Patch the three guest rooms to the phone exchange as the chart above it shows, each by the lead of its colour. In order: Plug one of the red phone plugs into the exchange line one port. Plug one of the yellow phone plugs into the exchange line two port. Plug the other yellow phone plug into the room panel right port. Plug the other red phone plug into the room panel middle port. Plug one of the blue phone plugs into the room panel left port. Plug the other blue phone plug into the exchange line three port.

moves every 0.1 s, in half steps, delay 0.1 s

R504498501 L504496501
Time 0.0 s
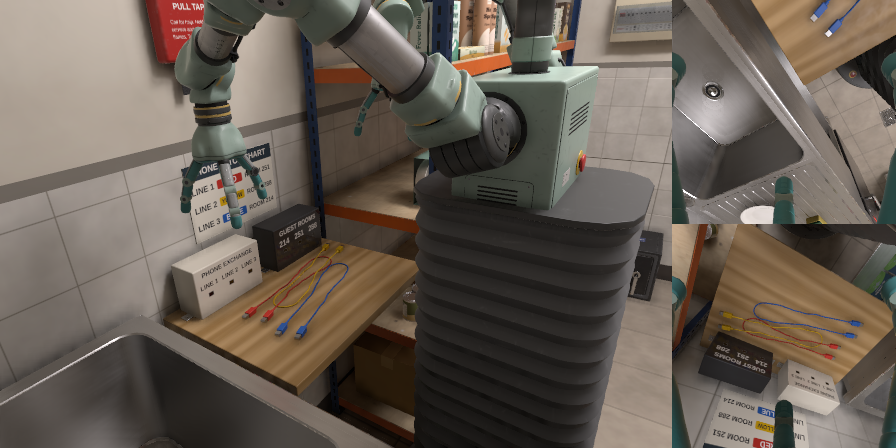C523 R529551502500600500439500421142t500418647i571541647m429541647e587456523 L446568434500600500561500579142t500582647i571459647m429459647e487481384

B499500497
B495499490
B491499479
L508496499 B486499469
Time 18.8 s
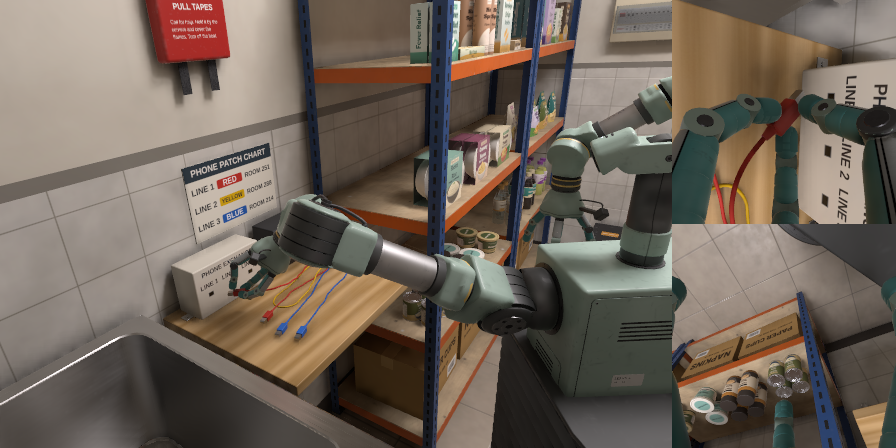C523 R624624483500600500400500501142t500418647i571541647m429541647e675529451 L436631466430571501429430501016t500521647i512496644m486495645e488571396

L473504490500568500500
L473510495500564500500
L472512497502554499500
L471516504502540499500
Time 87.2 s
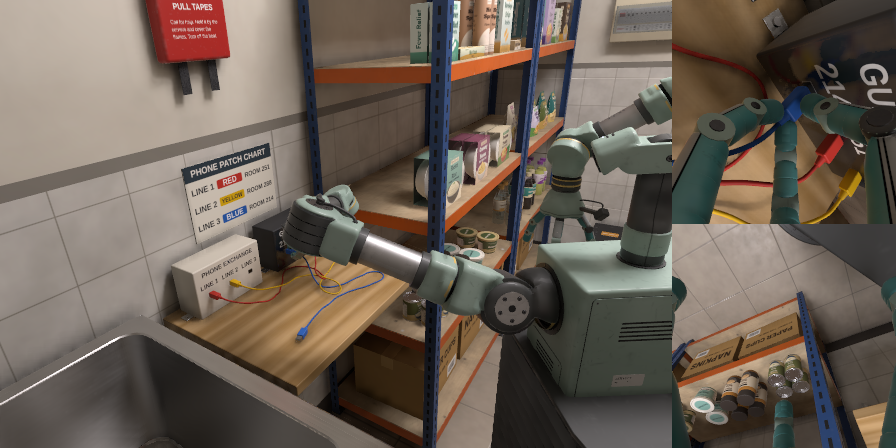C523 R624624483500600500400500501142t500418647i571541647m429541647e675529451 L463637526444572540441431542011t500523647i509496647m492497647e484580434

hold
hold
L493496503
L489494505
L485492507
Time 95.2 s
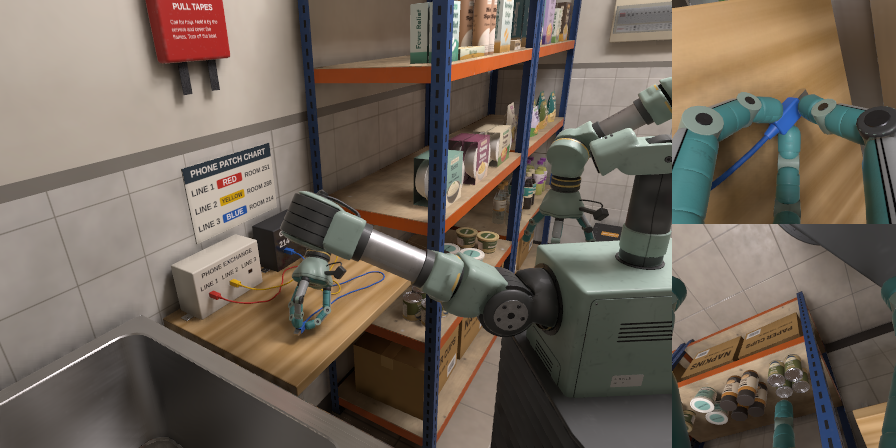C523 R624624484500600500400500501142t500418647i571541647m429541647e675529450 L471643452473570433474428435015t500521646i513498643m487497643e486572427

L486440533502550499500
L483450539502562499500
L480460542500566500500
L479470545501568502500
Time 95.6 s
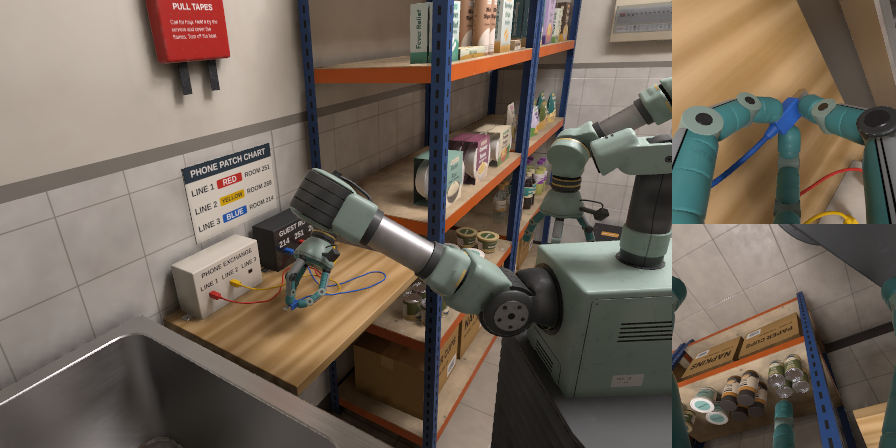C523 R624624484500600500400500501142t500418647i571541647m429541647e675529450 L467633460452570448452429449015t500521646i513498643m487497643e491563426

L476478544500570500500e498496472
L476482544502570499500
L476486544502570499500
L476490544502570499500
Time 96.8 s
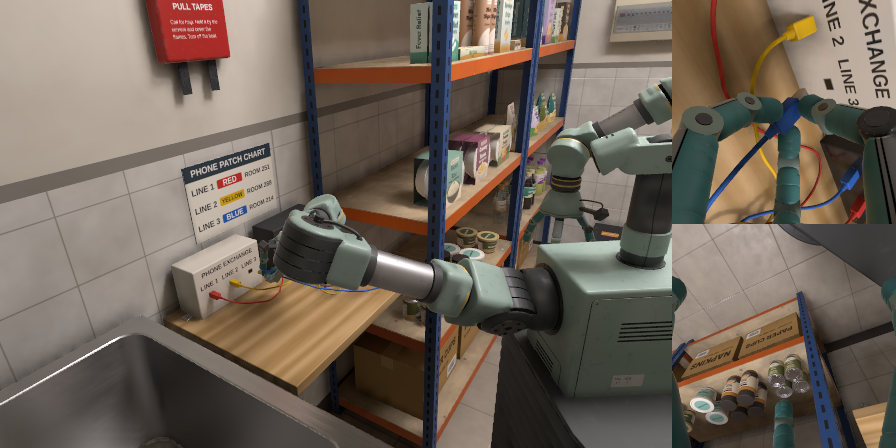C523 R624624483500600500400500501142t500418647i571541647m429541647e675529451 L449633490439572534437430535015t500521646i513497643m487497643e484578401

L472520530501522502500
L481516520501510502500
L489510510
L495504503
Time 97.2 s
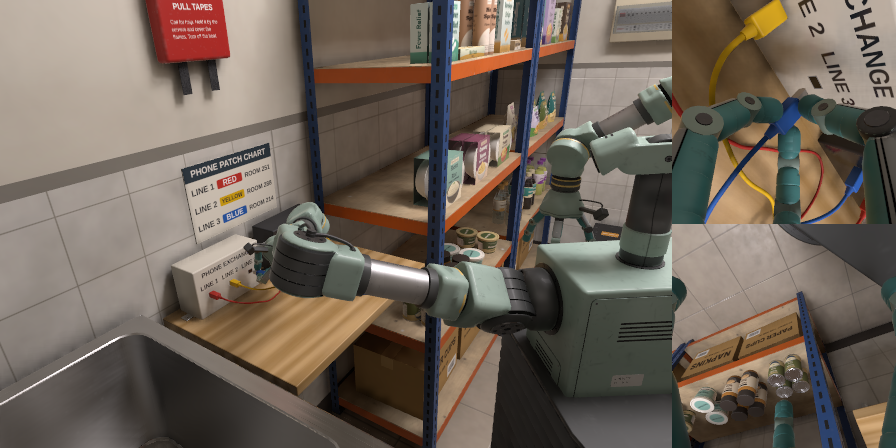C523 R624624484500600500400500501142t500418647i571541647m429541647e675529451 L444637495443572540442430542015t500521646i513497643m487497643e482582402

hold
hold
hold
L496494502500502496500
L492490506498504492500
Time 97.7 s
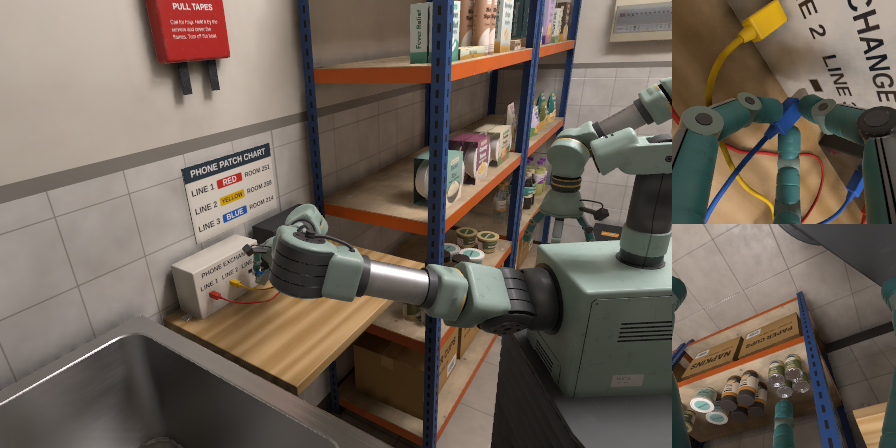C523 R624624484500600500400500501142t500418647i571541647m429541647e675529451 L443637496443572540441431542015t500521646i513497643m487497643e482583402

L490490507498506490500
L492494506
L493498508
L495502509
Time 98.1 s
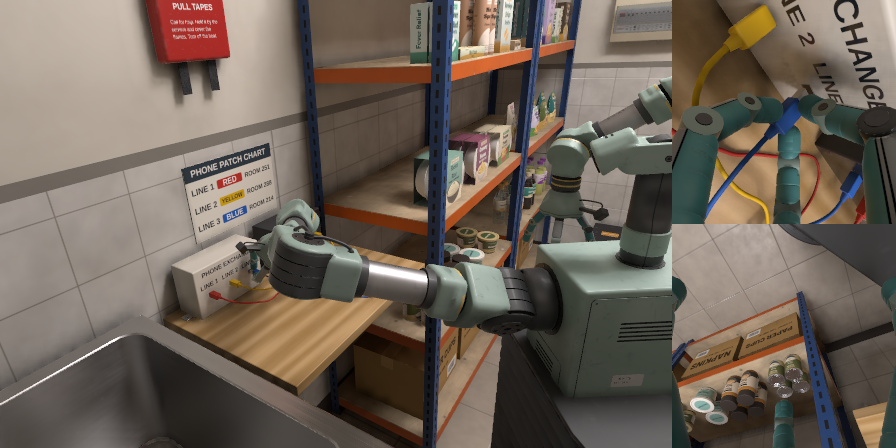C523 R624624484500600500400500501142t500418647i571541647m429541647e675529451 L441637498448575541440434544015t500521646i513497643m487497643e481584404

L495502509496500502500
L496498506495500504500
L495494503502500499500
L494494501510500493500
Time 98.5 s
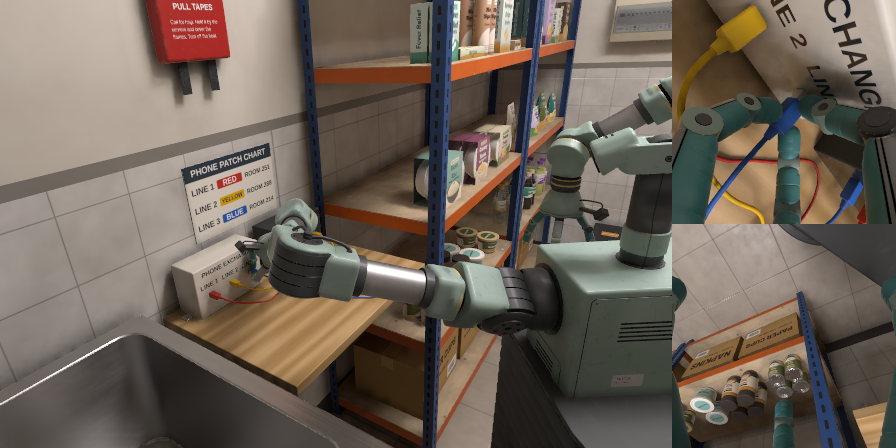C523 R624624484500600500400500501142t500418647i571541647m429541647e675529451 L440637499447575540440434545015t500521646i513497643m487497643e480585406

L492494502506500495500
L495496503500500500500
L497498503497500503500
hold
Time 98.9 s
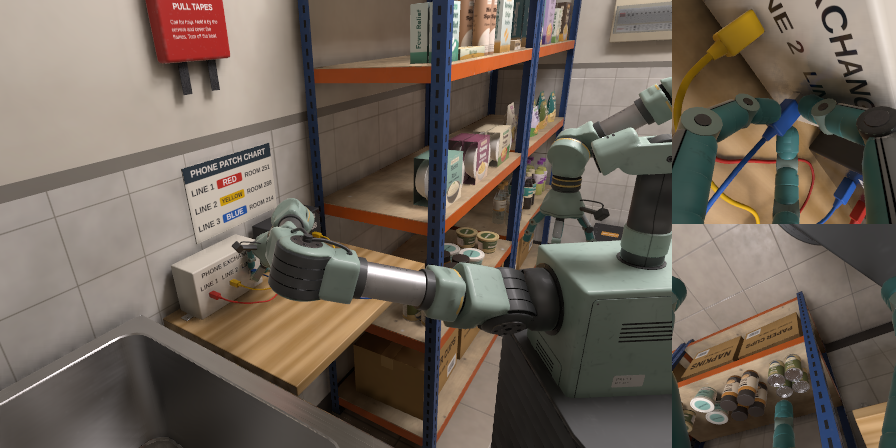C523 R624624483500600500400500501142t500418647i571541647m429541647e675529451 L439637499448575541439434544016t500521646i512496643m487496643e480585405

L498498501
hold
hold
hold
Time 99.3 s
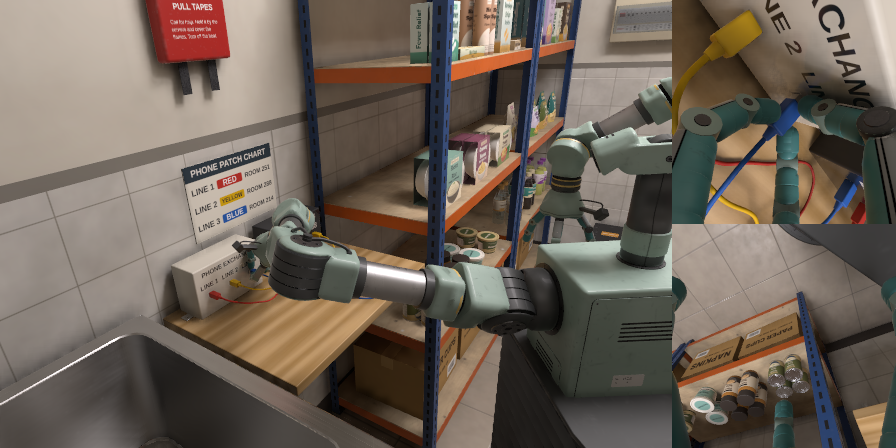C523 R624624483500600500400500501142t500418647i571541647m429541647e675529451 L439637499448575541439434544015t500521646i512496643m487496643e480586406

Li493501497m507501497
Li499500500m501500500
L501496497499500503500t500502500i501499500m499499500
L505496496t500503500i501499500m499499500
L510498493502498504500
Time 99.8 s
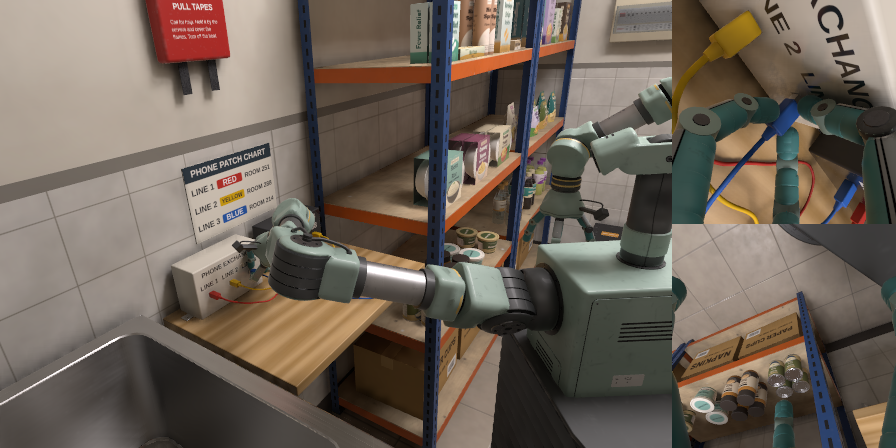C523 R624624484500600500400500501142t500418647i571541647m429541647e675529451 L439637499448575541440434544019t500521646i514495644m485495644e480585406

L515498491503496505500
L515498491t500500501
L514496491502498504500t500499500
hold
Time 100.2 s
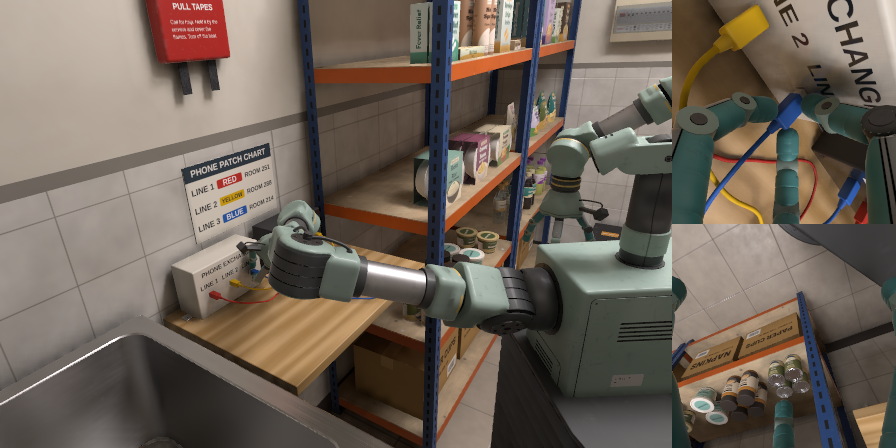C523 R624624483500600500400500501142t500418647i571541647m429541647e675529451 L441637498445573541441432543020t500523647i514494643m485495644e481584404

L505496496i502498501m498498501
Li504496502m497496502
Lt500501500m496495502
Li504496502
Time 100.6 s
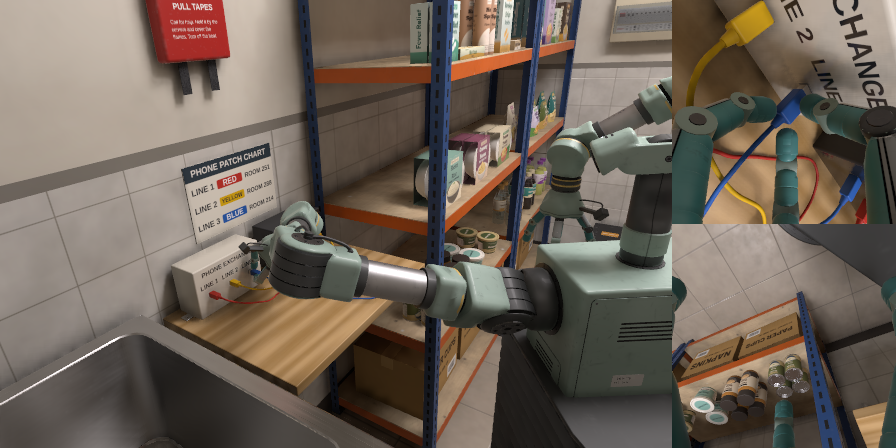C523 R624624484500600500400500501142t500418647i571541647m429541647e675529451 L442637498445573541441431542023t500522646i516492645m483492645e481584404

Li492503501m508503501
Li492504501m508504501
Li492505500m509505500
Li490506497m510506497
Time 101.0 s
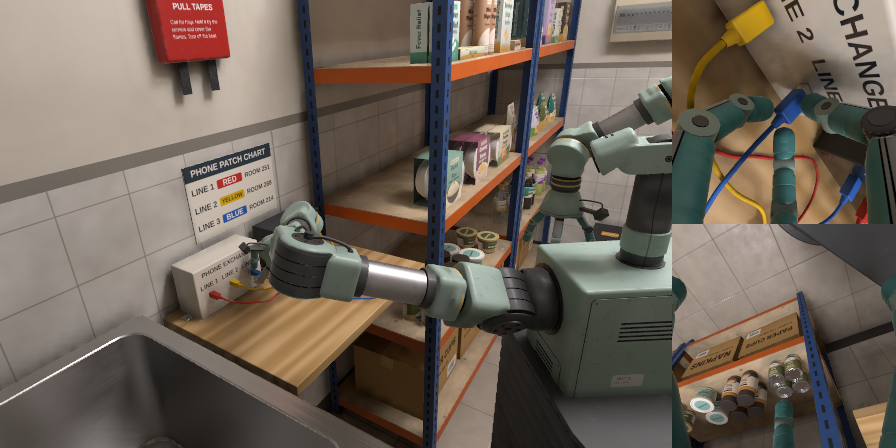C523 R624624484500600500400500501142t500418647i571541647m429541647e675529451 L442637498445573541441431542018t500523646i512493647m488493647e481584404

Li489506496m512507495
Li488506495m512507494
Li487506495
Li486505493
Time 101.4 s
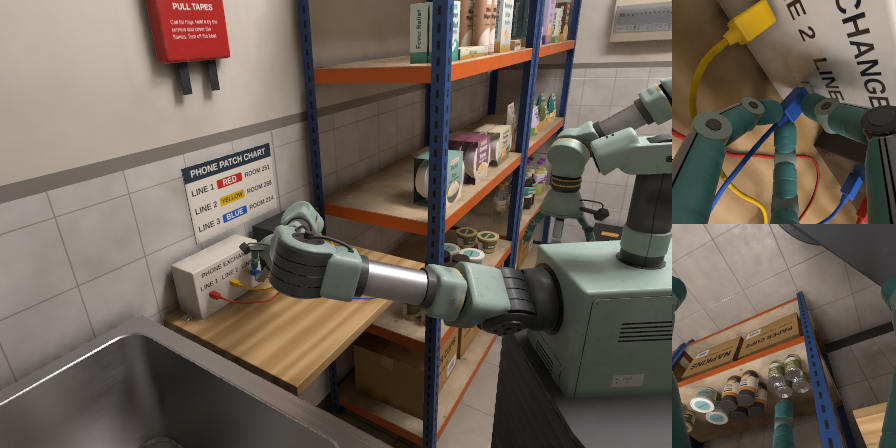C523 R624624483500600500400500501142t500418647i571541647m429541647e675529451 L442637497445573541441431542013t500523646i509496647m490496647e481584404

Li484505491m511504495
Li482505489
hold
hold
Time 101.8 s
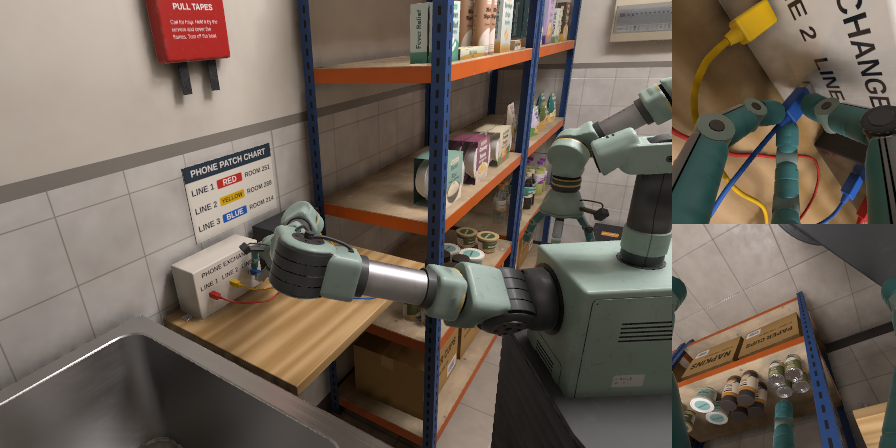C523 R624624483500600500400500501142t500418647i571541647m429541647e675529451 L442637497445573540441432542012t500523646i508497646m489497647e481584404

L495496503
L489496505
L486494509
L483492510i494503496
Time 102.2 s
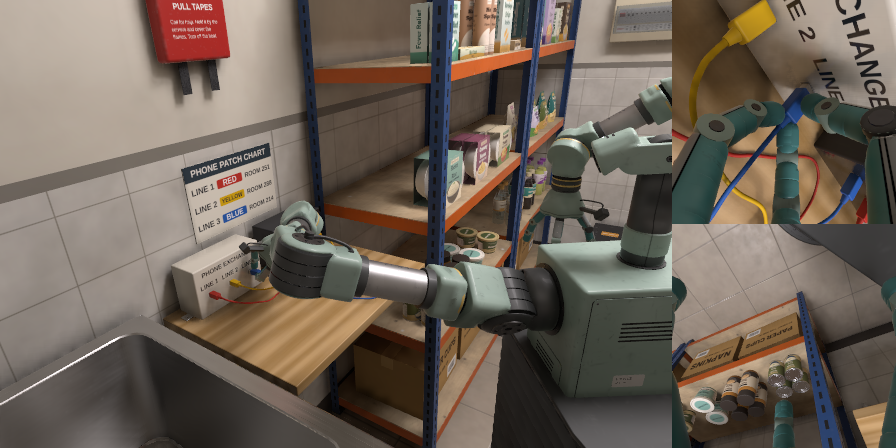C523 R624624483500600500400500501142t500418647i571541647m429541647e675529451 L442637498445573540440432542013t500523646i507495646m488496647e481584405

L481494511i491507494
L481496511i488511491
L484500509i487513490
Li488515490
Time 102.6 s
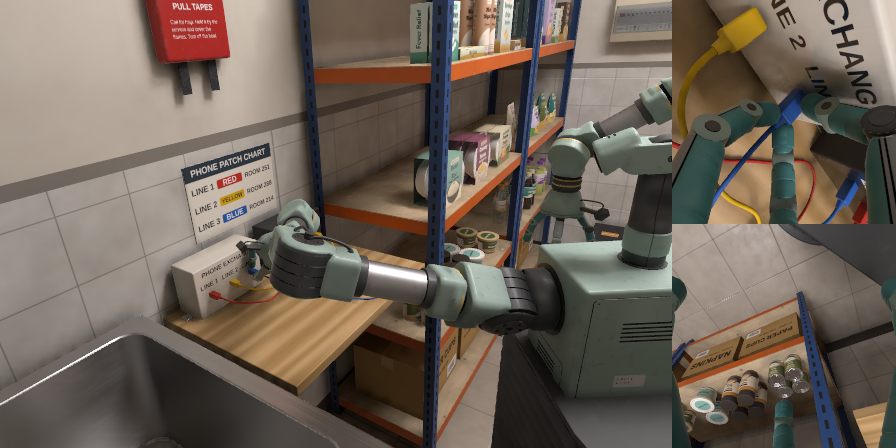C523 R624624483500600500400500501142t500418647i571541647m429541647e675529451 L440637499445574540440432543015t500523646i509493647m490493647e480585406

Li488516490
L490498507
L496498502
L501498497502500504500
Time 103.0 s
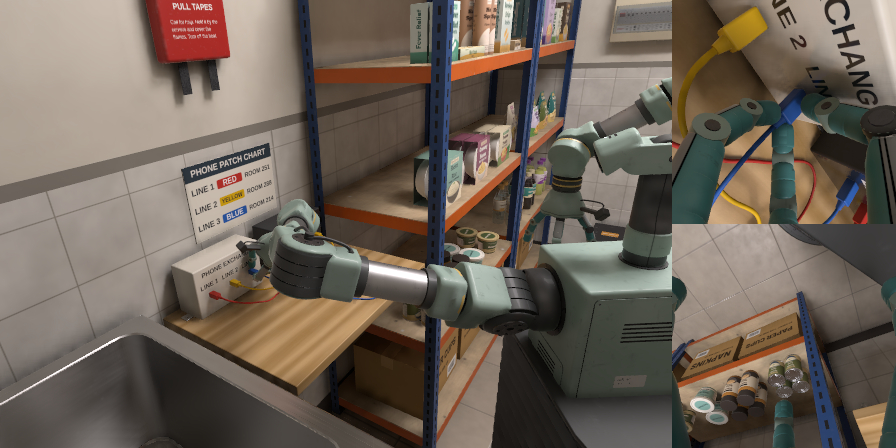C523 R624624483500600500400500501142t500418647i571541647m429541647e675529451 L441637498445573540440432542013t500523646i510496646m491495647e480585406

hold
hold
Li489500496
L496492502i484500494
